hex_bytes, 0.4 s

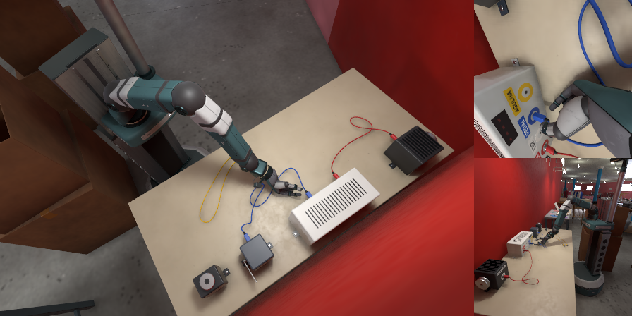R 150 989 317, 95 -7 -32, 2 99 -13, 17, tips 16 25 124, 15 71 125, 7 43 71. Base. Camera 1844, -9 90 43, 100 10 0

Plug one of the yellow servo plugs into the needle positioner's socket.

80E7257BB7E97CE7C2D3C80080280E80080080080180980C800800800
